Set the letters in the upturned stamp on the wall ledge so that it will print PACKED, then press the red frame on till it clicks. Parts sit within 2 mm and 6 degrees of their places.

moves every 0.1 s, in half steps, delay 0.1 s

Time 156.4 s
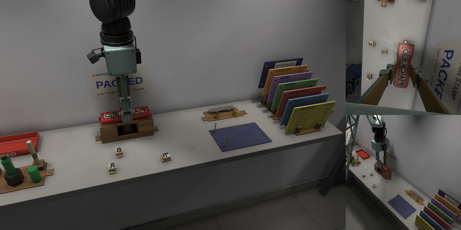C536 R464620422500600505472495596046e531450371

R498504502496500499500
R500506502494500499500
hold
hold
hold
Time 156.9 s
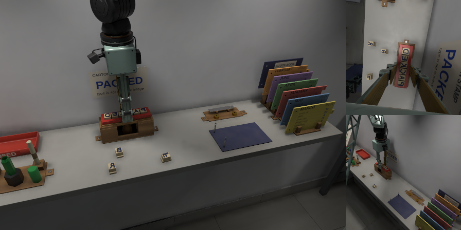C536 R464620422500600501471499596046e530452373

R500502500498500500500
R500506500
R500510500496500501500
R500512500
R500516500
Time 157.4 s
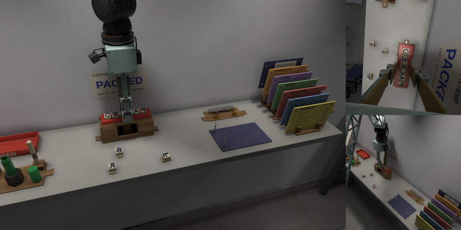C536 R464621422500600499472500596046e530452374

R500518500
R500520500
hold
hold
R500508500
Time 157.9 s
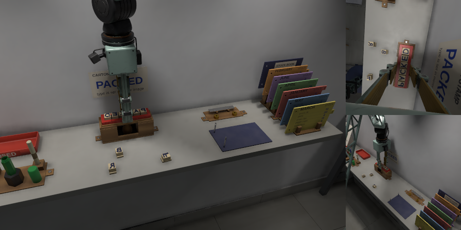C536 R463621422500600500472500596046e530453374

R500500500500500500520
R500498500
hold
hold
hold
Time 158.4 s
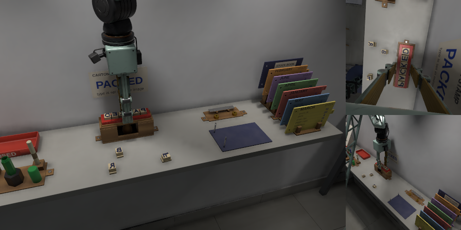C536 R464621422500600500472500596066e531452374

hold
hold
R500494500
R500486500
R500468500
R500448498500500498514
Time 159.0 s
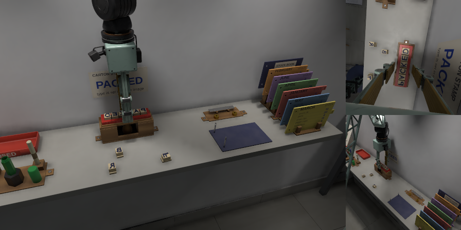C536 R463618422500600500472500596066e532451373

R501426496
R503412490500500500534
R509408475
R511410460500500498525
R514426454
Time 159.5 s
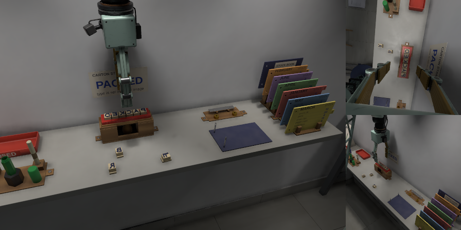C536 R465598418499600500472499596105e539441366

R512446456
R509472466498500498500
R505488481
R501498494
hold
